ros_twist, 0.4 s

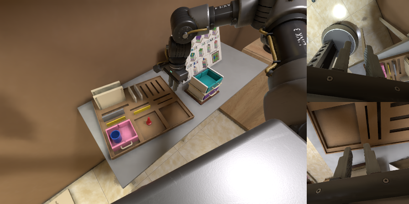R 497 -310 160, 0 -1 -100, 99 12 0, 22. L 400 385 347, 0 0 -100, 87 -50 0, 26. Base. Camera 118 -31 642, 55 -26 -79, -42 -91 0

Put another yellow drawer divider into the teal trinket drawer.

right_twist: {linear: {x: 0.035, y: 0.220, z: -0.083}, angular: {x: -0.01, y: 0.00, z: -0.07}}
right_gripper: {position: 0.022}
left_twist: {linear: {x: 0.000, y: 0.000, z: 0.000}, angular: {x: 0.00, y: 0.00, z: 0.00}}
left_gripper: {position: 0.026}
cmd_vel: {linear: {x: 0.000, y: 0.000}, angular: {z: 0.000}}
